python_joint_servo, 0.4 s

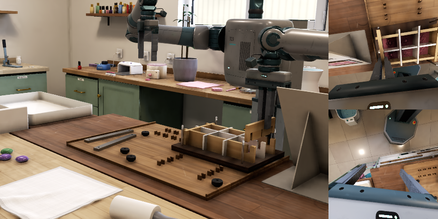R joints 91 46 -60 123 -72 115 -98, 468 -231 274, 0 0 -100, 0 100 0, 128. L joints 120 88 -116 121 -87 94 52, 416 513 130, -1 0 -100, 33 -94 0, 9. Torso joints 704. Base. Camera 1249 1432 425, -46 -87 -21, -89 46 3
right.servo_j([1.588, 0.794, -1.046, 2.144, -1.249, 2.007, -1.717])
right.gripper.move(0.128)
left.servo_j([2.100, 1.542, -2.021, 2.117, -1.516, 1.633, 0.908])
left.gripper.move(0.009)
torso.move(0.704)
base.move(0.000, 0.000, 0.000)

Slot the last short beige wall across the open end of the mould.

left.servo_j([2.086, 1.546, -2.026, 2.120, -1.531, 1.617, 0.908])
left.gripper.move(0.000)
